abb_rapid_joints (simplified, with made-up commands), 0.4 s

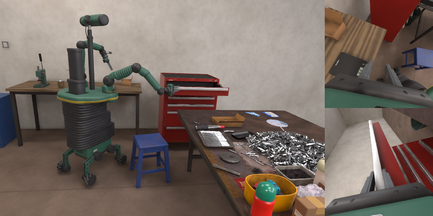R joints 74 57 12 84 114 61 121, 523 -717 216, 97 -23 0, 0 0 -100, 24. L joints 22 -1 13 102 23 63 120, 485 167 334, 33 -30 -89, -69 -73 -1, 40. Torso joints 485. Base. Camera -1418 -1651 636, 83 48 -28, 51 -86 5
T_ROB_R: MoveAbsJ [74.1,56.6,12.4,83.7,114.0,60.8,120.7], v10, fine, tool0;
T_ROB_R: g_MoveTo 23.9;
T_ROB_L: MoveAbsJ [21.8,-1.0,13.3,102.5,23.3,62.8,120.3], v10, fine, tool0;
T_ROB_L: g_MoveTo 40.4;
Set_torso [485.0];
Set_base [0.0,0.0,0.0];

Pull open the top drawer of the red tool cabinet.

T_ROB_R: MoveAbsJ [74.1,56.3,12.4,84.2,115.2,60.3,119.9], v10, fine, tool0;
T_ROB_R: g_MoveTo 48.2;
T_ROB_L: MoveAbsJ [21.8,-1.0,13.3,102.5,23.2,62.8,120.3], v10, fine, tool0;
Set_base [-0.1,-0.1,0.0];
